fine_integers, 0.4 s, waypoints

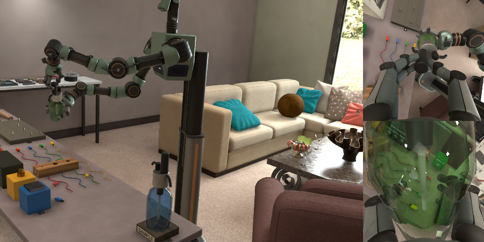R 694 -111 198, 67 55 -50, 74 -54 39, 61, tips 0 -43 144, 12 35 145, -12 36 145. L 683 -2 383, 1 -55 -84, -78 -52 33, 16, tips 0 15 145, 12 -17 146, -12 -18 146. Base. Camera 637 1938 720, -32 -91 -26, -95 31 7
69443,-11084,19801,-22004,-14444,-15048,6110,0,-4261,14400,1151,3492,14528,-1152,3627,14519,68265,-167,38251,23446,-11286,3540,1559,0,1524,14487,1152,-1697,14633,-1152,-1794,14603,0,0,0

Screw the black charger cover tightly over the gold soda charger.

69173,-11047,19884,-21295,-14996,-13757,4699,0,-1223,13796,1151,1083,14122,-1152,1333,14072,68097,-39,38278,17152,-21012,6707,121,0,-1550,12703,1152,885,13439,-1151,601,13514,-7,1,-2
